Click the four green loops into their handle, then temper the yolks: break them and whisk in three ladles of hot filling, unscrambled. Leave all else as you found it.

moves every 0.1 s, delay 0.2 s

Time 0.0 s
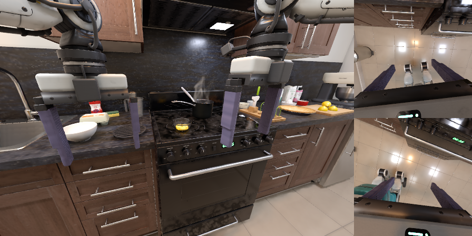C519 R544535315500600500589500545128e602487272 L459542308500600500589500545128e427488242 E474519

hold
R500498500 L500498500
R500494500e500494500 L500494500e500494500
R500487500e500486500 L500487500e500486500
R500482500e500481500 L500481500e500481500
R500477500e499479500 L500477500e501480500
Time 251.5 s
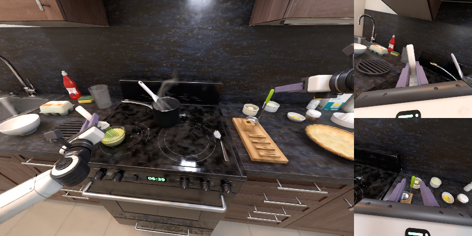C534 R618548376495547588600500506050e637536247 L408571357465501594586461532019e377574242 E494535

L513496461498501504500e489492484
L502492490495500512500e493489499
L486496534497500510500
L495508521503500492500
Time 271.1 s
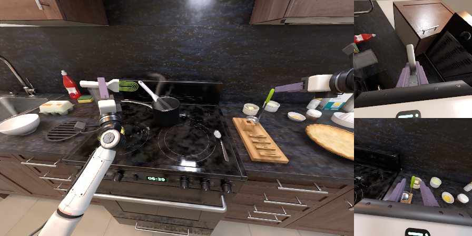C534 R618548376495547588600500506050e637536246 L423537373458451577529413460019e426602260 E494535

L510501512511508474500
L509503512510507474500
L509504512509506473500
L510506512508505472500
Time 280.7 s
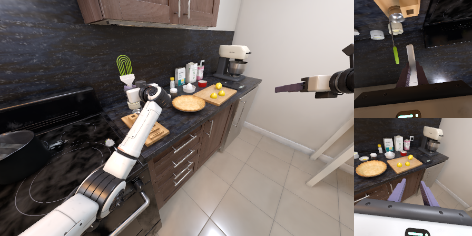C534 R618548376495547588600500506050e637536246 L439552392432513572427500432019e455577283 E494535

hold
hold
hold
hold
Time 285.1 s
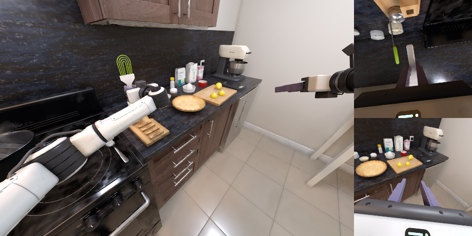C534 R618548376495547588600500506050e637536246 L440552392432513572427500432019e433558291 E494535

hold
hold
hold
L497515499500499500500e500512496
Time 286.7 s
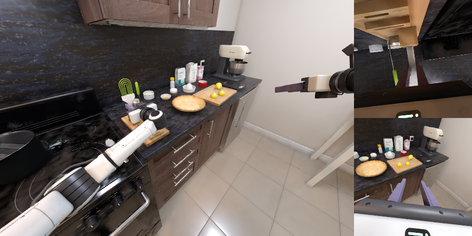C534 R618548376495547588600500506050e637536246 L435576391430513571429500430019e438578284 E494535

hold
hold
hold
hold
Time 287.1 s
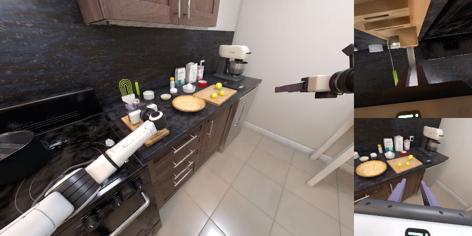C534 R618548376495547588600500506050e637536246 L435577391430513571429500430019e438578283 E494535

hold
hold
hold
hold
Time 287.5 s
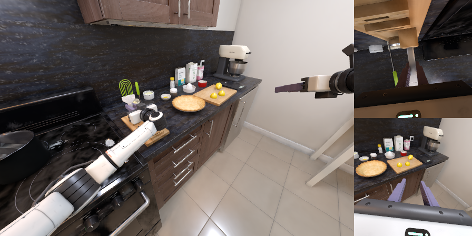C534 R618548376495547588600500506050e637536246 L435577391430513571429500430019e438578283 E494535

hold
hold
hold
hold
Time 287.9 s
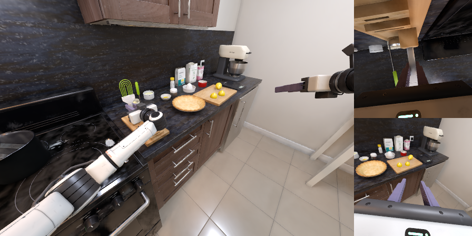C534 R618548376495547588600500506050e637536246 L435577391430513571429500430019e438578283 E494535

hold
hold
hold
hold
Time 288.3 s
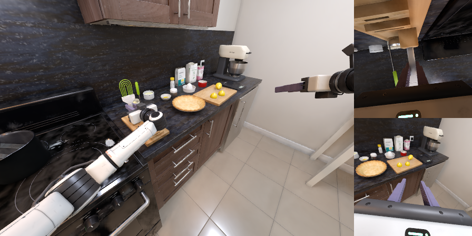C534 R618548376495547588600500506050e637536246 L435577391430513571429500430019e438578283 E494535

hold
hold
hold
hold
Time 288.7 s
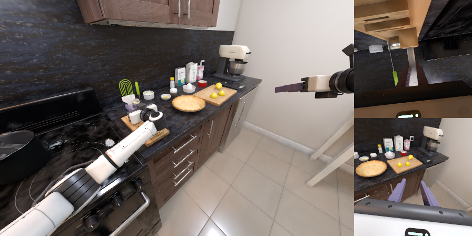C534 R618548376495547588600500506050e637536246 L435577391430513571429500430019e438578283 E494535

hold
hold
hold
hold
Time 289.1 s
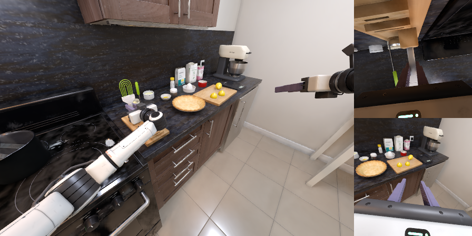C534 R618548376495547588600500506050e637536246 L435577391430513571429500430019e438578283 E494535

hold
hold
hold
hold
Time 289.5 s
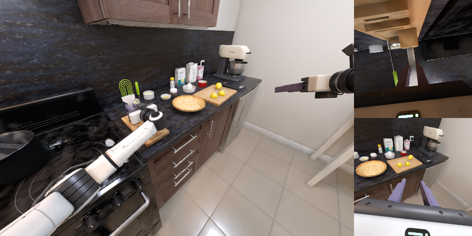C534 R618548376495547588600500506050e637536246 L435577391430513571429500430019e438578283 E494535

hold
hold
hold
hold
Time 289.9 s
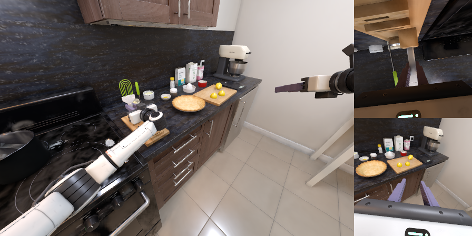C534 R618548376495547588600500506050e637536246 L435577391430513571429500430019e438578283 E494535

hold
hold
hold
hold
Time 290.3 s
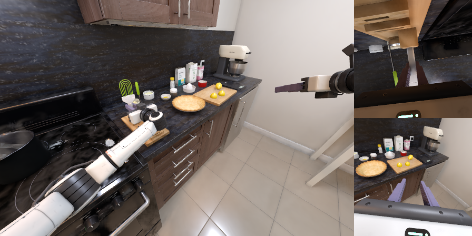C534 R618548376495547588600500506050e637536246 L435577391430513571429500430019e438578283 E494535

hold
hold
hold
hold
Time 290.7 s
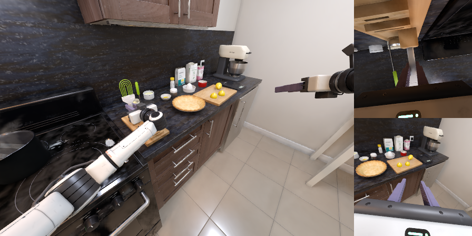C534 R618548376495547588600500506050e637536246 L435577391430513571429500430019e438578283 E494535

hold
hold
hold
hold
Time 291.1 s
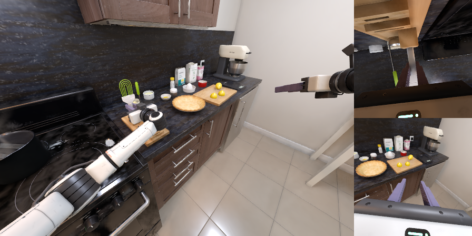C534 R618548376495547588600500506050e637536246 L435577391430513571429500430019e438578283 E494535

hold
hold
hold
hold
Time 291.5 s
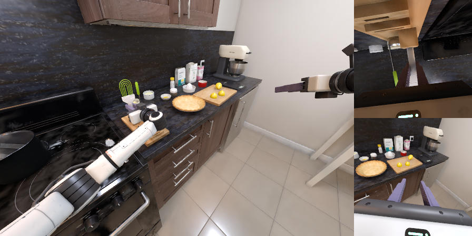C534 R618548376495547588600500506050e637536246 L435577391430513571429500430019e438578283 E494535

hold
hold
hold
hold
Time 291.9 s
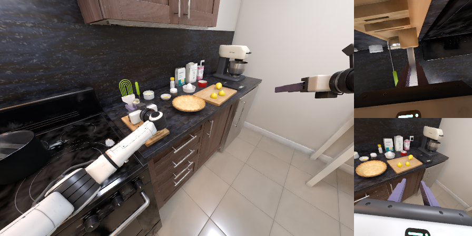C534 R618548376495547588600500506050e637536246 L435577391430513571429500430019e438578283 E494535

hold
hold
hold
hold
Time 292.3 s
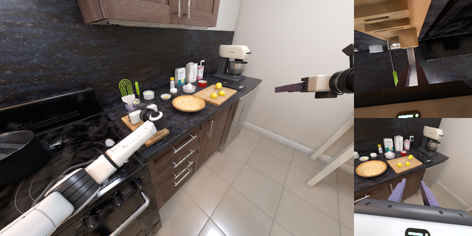C534 R618548376495547588600500506050e637536246 L435577391430513571429500430019e438578283 E494535

hold
hold
hold
hold
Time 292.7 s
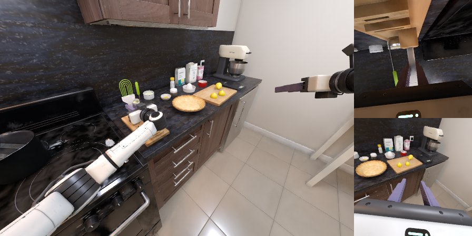C534 R618548376495547588600500506050e637536246 L435577391430513571429500430019e438578283 E494535

hold
hold
hold
hold
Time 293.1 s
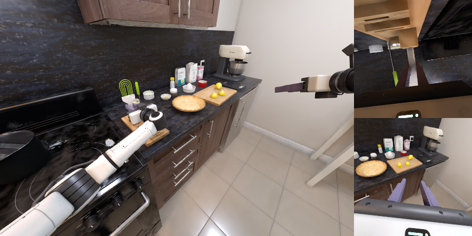C534 R618548376495547588600500506050e637536246 L435577391430513571429500430019e438578283 E494535

hold
hold
hold
hold
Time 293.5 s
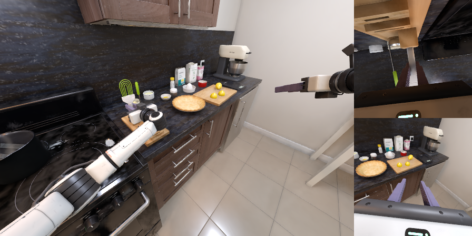C534 R618548376495547588600500506050e637536246 L435577391430513571429500430019e438578283 E494535

hold
hold
hold
hold
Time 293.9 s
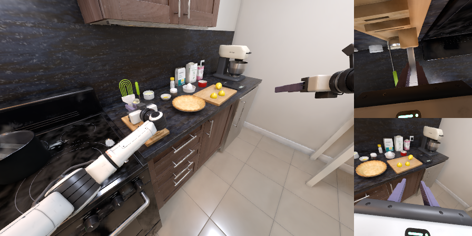C534 R618548376495547588600500506050e637536246 L435577391430513571429500430019e438578283 E494535

hold
hold
hold
hold
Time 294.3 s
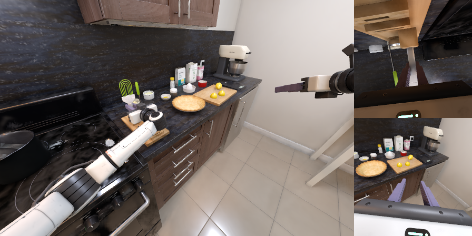C534 R618548376495547588600500506050e637536246 L435577391430513571429500430019e438578283 E494535

hold
hold
hold
hold
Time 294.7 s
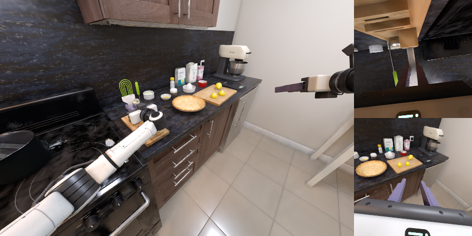C534 R618548376495547588600500506050e637536246 L435577391430513571429500430019e438578283 E494535

hold
hold
hold
hold
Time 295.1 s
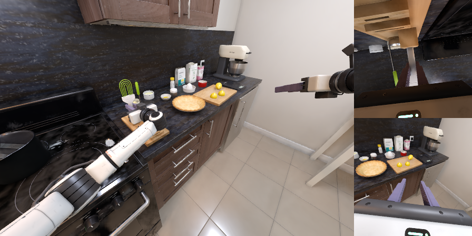C534 R618548376495547588600500506050e637536246 L435577391430513571429500430019e438578283 E494535

hold
hold
hold
hold
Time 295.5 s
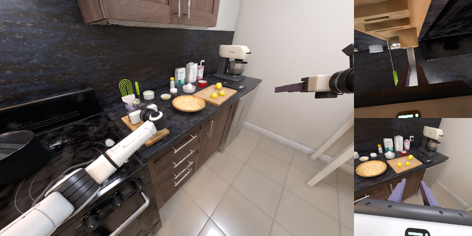C534 R618548376495547588600500506050e637536246 L435577391430513571429500430019e438578283 E494535

hold
hold
hold
hold
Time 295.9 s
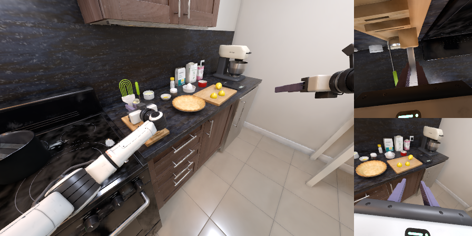C534 R618548376495547588600500506050e637536246 L435577391430513571429500430019e438578283 E494535

hold
hold
hold
hold
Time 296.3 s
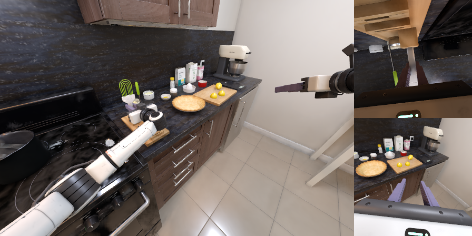C534 R618548376495547588600500506050e637536246 L435577391430513571429500430019e438578283 E494535

hold
hold
L500497499
L500494500e502502499
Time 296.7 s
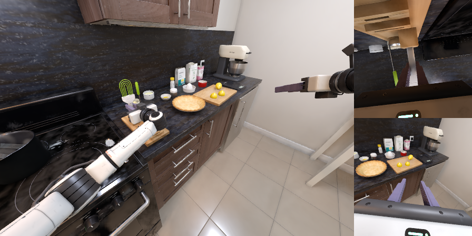C534 R618548376495547588600500506050e637536246 L435577391430513571429500430019e438578283 E494535

L499495500e504503498
L499499501e504503498
L499502501
L499504501
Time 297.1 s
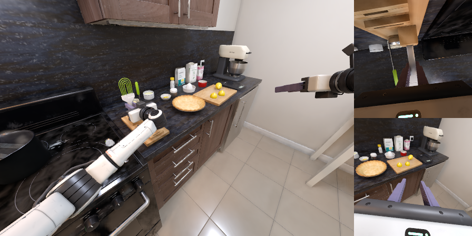C534 R618548376495547588600500506050e637536247 L435575391431514571429500430019e439579283 E494535

L499504500
L499504500
L499503500
hold
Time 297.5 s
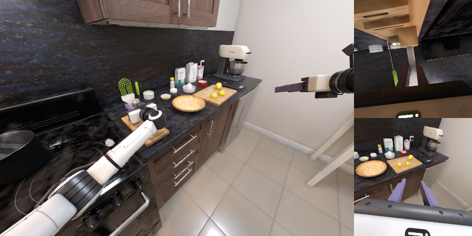C534 R618548376495547588600500506050e637536247 L434577392430514571429500430019e439580283 E494535

hold
hold
hold
hold
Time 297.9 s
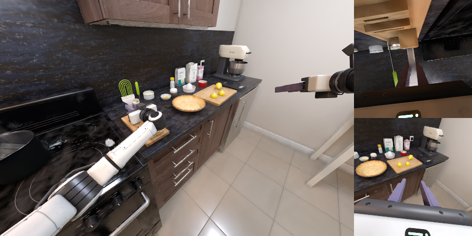C534 R618548376495547588600500506050e637536246 L434577391430514571429500430019e439580283 E494535

L499500500
hold
hold
hold
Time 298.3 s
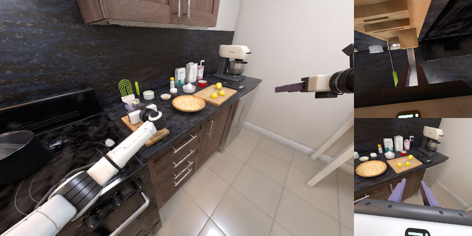C534 R618548376495547588600500506050e637536246 L434577391430514571429500430019e439580283 E494535

hold
hold
hold
hold
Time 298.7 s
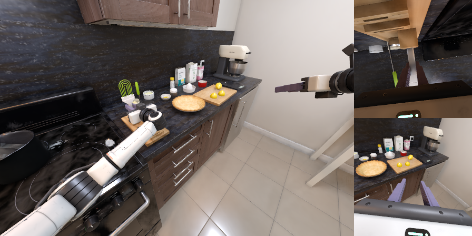C534 R618548376495547588600500506050e637536247 L434577391430514571429500430019e439580283 E494535

hold
hold
hold
hold
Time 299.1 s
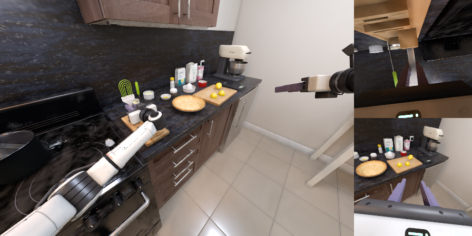C534 R618548376495547588600500506050e637536247 L434577391430514571429500430019e439580283 E494535

hold
L499504500
L500509500
L500512500
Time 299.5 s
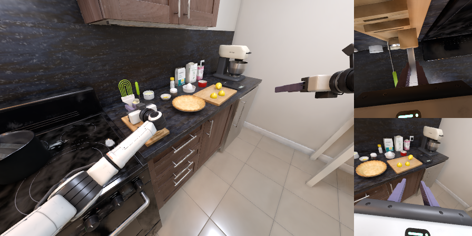C534 R618548376495547588600500506050e637536247 L434577391430514571429500430019e439580282 E494535

L500513500
L500512500
L500510500
L500508500
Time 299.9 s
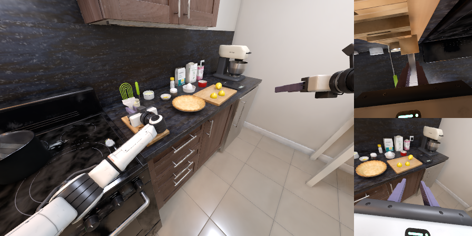C534 R618548376495547588600500506050e637536246 L434583391430513571429500430019e440582281 E494535

L500506500
L500503500
hold
hold
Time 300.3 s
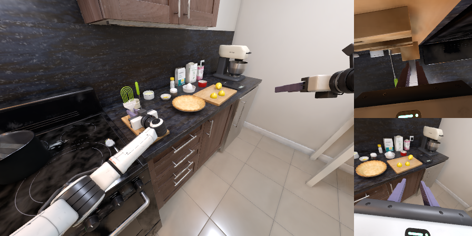C534 R618548376495547588600500506050e637536246 L434586391430513571429500430019e441583281 E494535

hold
L500500500500500500531
hold
hold
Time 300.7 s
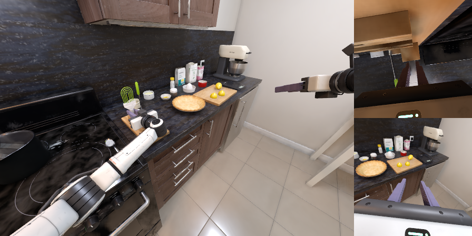C534 R618548376495547588600500506050e637536246 L434586391430513571429500430019e441583281 E494535

hold
hold
hold
L501499498
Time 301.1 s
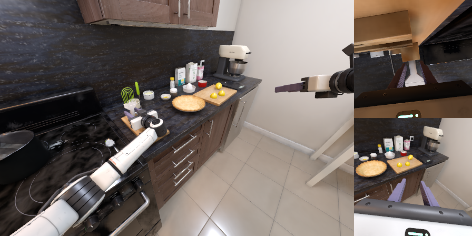C534 R618548376495547588600500506050e637536246 L434586391430513571429500430050e441583281 E494535

L507496492
L514492486e499504497
L517489483e500503498
L517488482
